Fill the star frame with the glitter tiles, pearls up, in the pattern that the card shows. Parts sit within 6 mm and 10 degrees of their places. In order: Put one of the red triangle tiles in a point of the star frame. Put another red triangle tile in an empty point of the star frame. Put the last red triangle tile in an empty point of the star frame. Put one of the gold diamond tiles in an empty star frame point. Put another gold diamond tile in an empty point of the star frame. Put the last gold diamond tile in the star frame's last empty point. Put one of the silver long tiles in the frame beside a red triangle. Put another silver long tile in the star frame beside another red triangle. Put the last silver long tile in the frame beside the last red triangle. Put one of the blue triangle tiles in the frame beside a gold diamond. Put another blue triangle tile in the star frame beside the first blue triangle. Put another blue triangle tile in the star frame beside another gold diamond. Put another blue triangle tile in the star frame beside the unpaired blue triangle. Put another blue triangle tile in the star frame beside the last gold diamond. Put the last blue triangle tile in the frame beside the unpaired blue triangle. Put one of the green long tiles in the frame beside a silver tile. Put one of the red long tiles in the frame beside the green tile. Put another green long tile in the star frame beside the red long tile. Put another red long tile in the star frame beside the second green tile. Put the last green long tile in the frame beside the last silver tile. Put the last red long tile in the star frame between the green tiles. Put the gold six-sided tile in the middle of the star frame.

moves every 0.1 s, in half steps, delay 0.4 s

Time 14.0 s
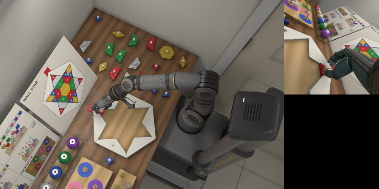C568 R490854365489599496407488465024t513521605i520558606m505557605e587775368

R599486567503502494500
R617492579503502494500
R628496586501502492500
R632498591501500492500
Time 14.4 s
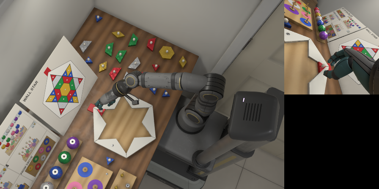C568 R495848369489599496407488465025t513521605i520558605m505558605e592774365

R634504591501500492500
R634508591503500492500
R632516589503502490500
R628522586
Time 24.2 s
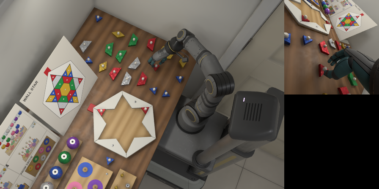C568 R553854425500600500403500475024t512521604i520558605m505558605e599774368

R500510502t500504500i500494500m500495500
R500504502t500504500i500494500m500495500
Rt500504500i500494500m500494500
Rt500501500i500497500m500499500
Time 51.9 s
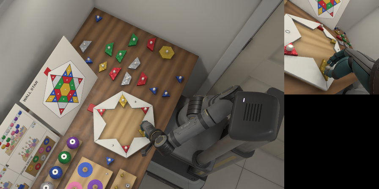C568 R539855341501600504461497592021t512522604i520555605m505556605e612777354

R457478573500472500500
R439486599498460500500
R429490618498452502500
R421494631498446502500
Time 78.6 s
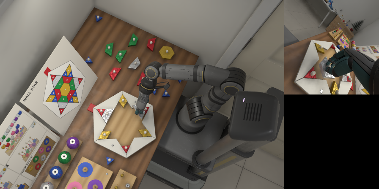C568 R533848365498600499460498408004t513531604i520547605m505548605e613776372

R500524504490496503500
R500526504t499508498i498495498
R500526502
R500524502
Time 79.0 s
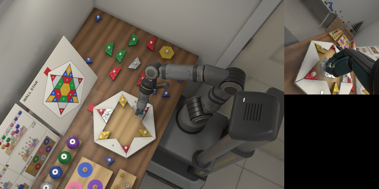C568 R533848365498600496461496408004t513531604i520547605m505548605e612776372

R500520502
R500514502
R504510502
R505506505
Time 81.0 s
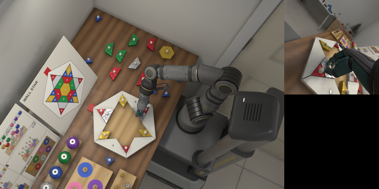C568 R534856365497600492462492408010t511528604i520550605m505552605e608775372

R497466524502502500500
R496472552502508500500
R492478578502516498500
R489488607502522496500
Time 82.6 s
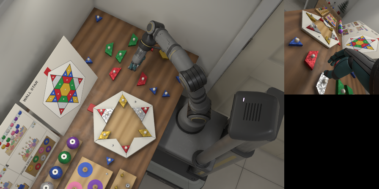C568 R528852422500600498431498427024t512521604i520558605m506558605e573780376

hold
R498512500t500502500i500498500m500498500
R496520500t500505500i500496500m500496500
R498524500i500496500m500496500
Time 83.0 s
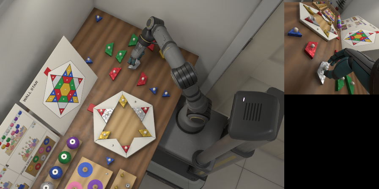C568 R528854428500600499428499430024t512521604i520558605m506558605e568783379

R500518502t500504500i500496500m500496500
R500512502t500504500i500496500m500496500
Rt500504500i500496500m500495500
Rt500504500i500495500m500495500
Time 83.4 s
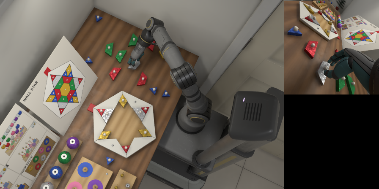C568 R527856428500600500428500430020t512523604i520556605m506556605e567783379

Rt500504500i500495500m500495500
Rt500499500i501500500m500495500
Ri500501500m500495500
Rt500502499i500498499m500500499
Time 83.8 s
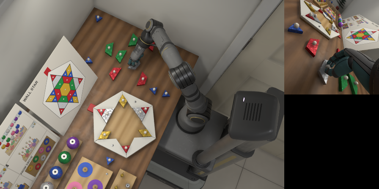C568 R527859428500600500428500430010t513528604i520551605m506551605e566784379

Rt501508498i499495499m500500499
Rt501511497i499493498m499498498
Rt501509498
Rt501506498i499495498m500498499
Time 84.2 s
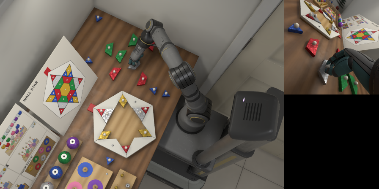C568 R527859428500600500428500430007t512528605i520550606m506545605e566784379

R500498500t502506498i498494498
R500490500
R500480500t502507498
R500468500i499493498
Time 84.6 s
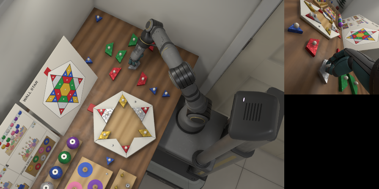C568 R527859428500600500428500430003t512531604i521549606m505544604e566784379

R500458500
R497452492500504500500
R495454477500508500500
R490464448500514500500
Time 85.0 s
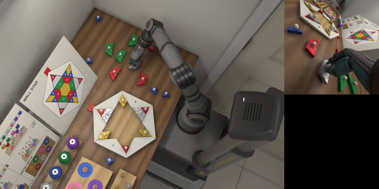C568 R527857428500600500428500430003t512531604i520549606m505543604e567783379

R484474419500520500500
R480484387498528500500
R476490366498534500500t502508498i498492497
R476492352496538500500t503509497
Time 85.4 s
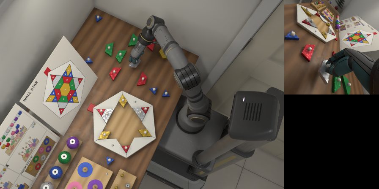C568 R527849426500600500427500432003t512531604i521549606m505544604e571780377

R475492348498540500500t503510497
R477494346498540502500
R481496346498540502500
R485500347498540502500
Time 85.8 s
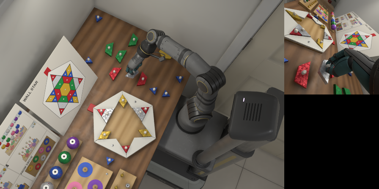C568 R524846407501600500417500445003t512531604i521549606m505544604e595774372

R487502347496540501500
R489506347496540501500
R490510350496538501500
R494512366496534500500i497491497
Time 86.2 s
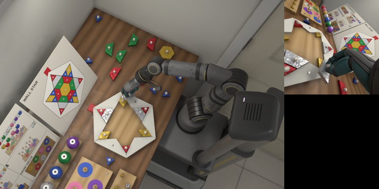C568 R520845379500600499406500467002t512531604i521549606m505544604e616777370

R496512387496530500500
R498510421496522500500
R498510451496514500500
R499506478
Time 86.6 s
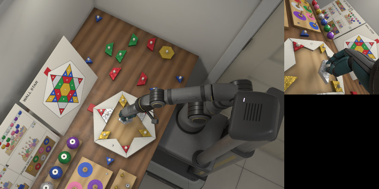C568 R518846351499600499400498491002t512532604i521549606m505544604e619778361

hold
hold
hold
hold
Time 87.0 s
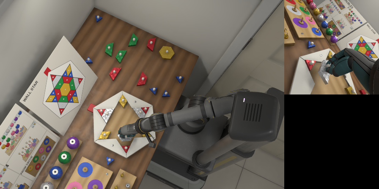C568 R517848334498600498400498507002t512532604i520549606m505544604e618778352

hold
hold
R500498504
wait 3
Rt503509497i499490496
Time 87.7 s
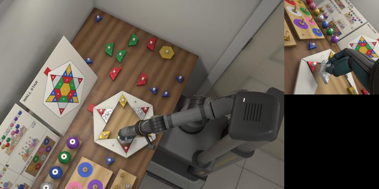C568 R517848333498600497400499507002t512532604i520549606m505544604e617778352

hold
Re496498514
R500500502500500502500t503507498m500501501e498496520
R502508502495504509500t503505498i498492497
R505516505492508515500
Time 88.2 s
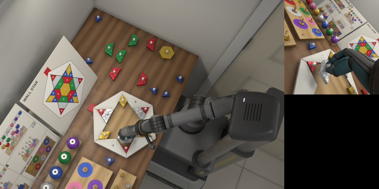C568 R517848333499600497400499507002t512531604i520549606m505544604e617778352

R506522503492506513500t503506498
R502526502
R498526502t503505499i498494498m500499499
R498524502t503504500i498495499
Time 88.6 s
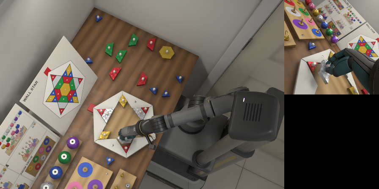C568 R518849333495600496400496509003t512531604i521548606m505544604e617778355

R500518502t503505499i498495498
R500514500t503507498i499494498
R500510498t502508497i499493497
R499506494
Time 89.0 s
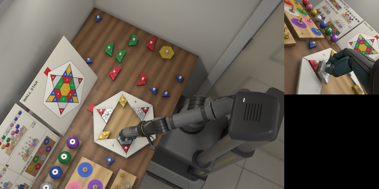C568 R518854333491599493401492511004t512530604i520548606m505544604e619779353

R499504494t502507498
hold
R500502500
hold
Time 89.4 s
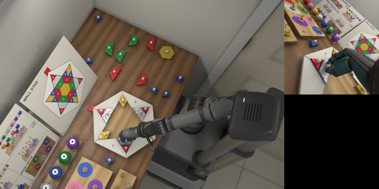C568 R518856332491599493401492511003t513530604i521549606m505544604e618778352

hold
hold
hold
Rt502504499i499495498
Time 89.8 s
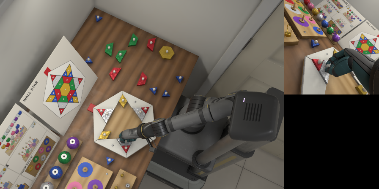C568 R518857332491599493401492511003t513531604i521549605m505544604e617778351

Rt500501500i500498500
Rt500499500i500501500m500501500
R500498502t500498500i500501500m500502500
Rt500498500i499502500m500503500
Rt500497500i500502500m500503500
R500494502t500494500i500506500m500508501
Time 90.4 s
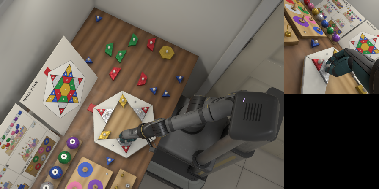C568 R518857332491599493401492511004t512530604i521550606m505544604e617778351

R500488502t500493500i500506499m500510501
R500478502m500509501
R500470504i499502500
R498464514
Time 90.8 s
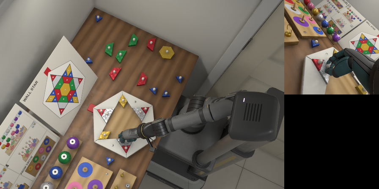C568 R518857332491599493401492511010t512528604i521552606m505547604e617779351

R499464528m500501500
R501472561
R501478593500500498500
R500486627502500496500
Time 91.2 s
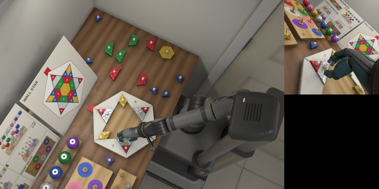C568 R518852332491599493401492511023t512522604i520558605m505557605e619779352

R496492649
R488496660504500497500
R478498661504502497500
R466498659505502495500
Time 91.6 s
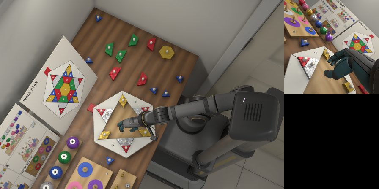C568 R518847344491599493401492511024t512521604i520558606m505558605e622779357

R455498654
R439500648504500497500
R426502642504500497500
R411506636506500497500
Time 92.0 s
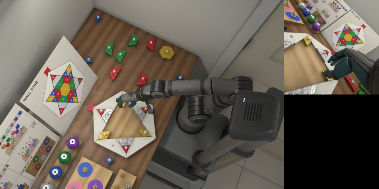C568 R516846369493600494401494510024t512521604i520558606m505558605e620778365

R397508628506502497500
R386514621506502499500
R379520612506500499500
R387528599
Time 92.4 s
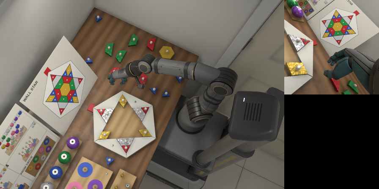C568 R504847398497600495401497510024t512521604i520558606m505558605e603774371

R401532580502500500500
R431530556500500500500
R456524533
R478514515
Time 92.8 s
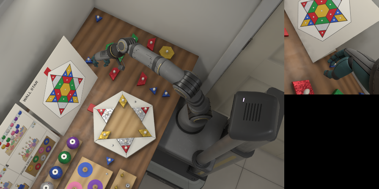C568 R484849420500600499401500510024t512521604i520558606m505558605e570780369

hold
hold
hold
hold
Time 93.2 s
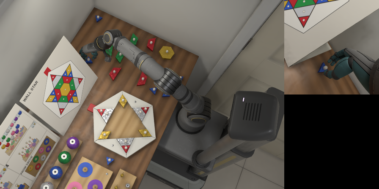C568 R472854430501600499401501510024t512521604i520558606m505558605e554792376

hold
R500500500
R500500498
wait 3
R500510500502500500500t501502500i500496499m500498500
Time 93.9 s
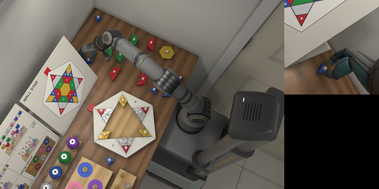C568 R471854430500600499401500510024t512521604i520558606m505558605e553793377

R498520500t501505500i500494499m500496500
R498524500i500495500m500496500
R500518502t500504500i500496500m500496500
R500510502t500503500i500496500m500496500
Rt500503500i500495500m500496500
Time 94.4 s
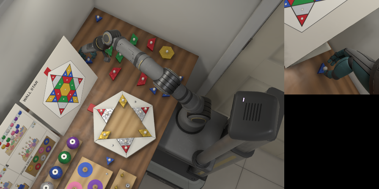C568 R471855430500600500401500510023t512522604i520557605m505557605e553793376

Rt500504500i500496500m500495500
Ri500495500m500495500
Rt500499500i500495500m500495500
Rt500502499i500499499m500499499
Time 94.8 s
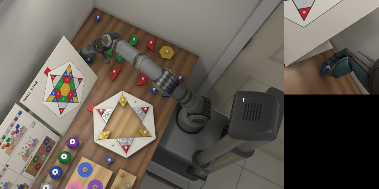C568 R471858430500600500401500510012t513527604i520551605m505552605e552793377

Rt500507498i499499499m500499499
Rt501512496i499498498m500498498
Rt501512497m499496498
Rt501510497i499495498m499495497
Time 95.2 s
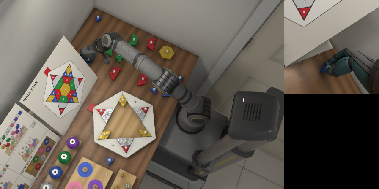C568 R471858430500600500401500510006t513528605i520546606m506548606e552794377

hold
Rt500508497
R502492500
R502482500
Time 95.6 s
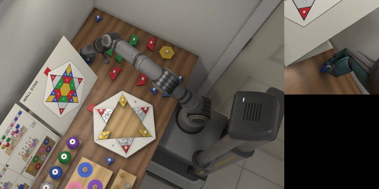C568 R471858430500600500401500510004t513531604i520547605m506549605e552794377

R500466500
R502456500
R508452497
R523456491
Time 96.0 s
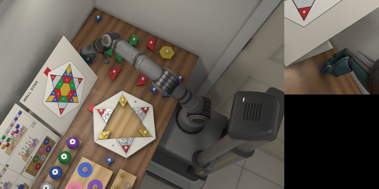C568 R471858430500600500401500510003t513531604i520546605m505548605e552793377

R551464480500498500500
R579472467
R603480450500496500500
R615488434
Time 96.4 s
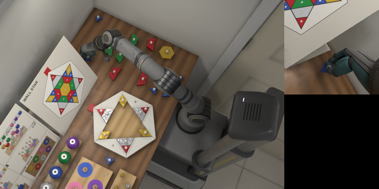C568 R472851429500600500401500510003t513531604i520546605m505548605e554792376

R613494419500496498500
R602498406500496498500
R582500393498494498500
R563502381
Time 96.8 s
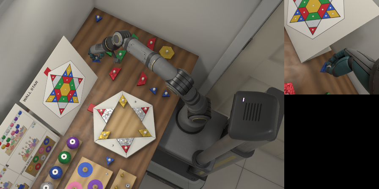C568 R484846424499600501400499509003t513531604i520546605m505548605e566782371

R543504368500496498500
R527506364500496500500
R514508371500496500500
R506508388
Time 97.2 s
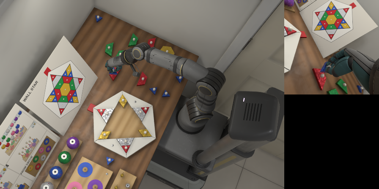C568 R503845407499600501400499507003t513531604i520546605m505548605e594774370

R502508420
R500506450498498500500
R499504478
R499502492
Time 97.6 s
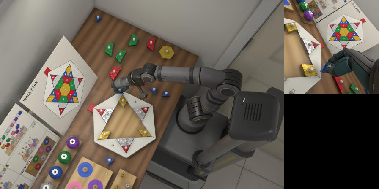C568 R509846383499600501400498504003t513531604i520546605m505548605e609775370

hold
hold
hold
R500508502498490504500
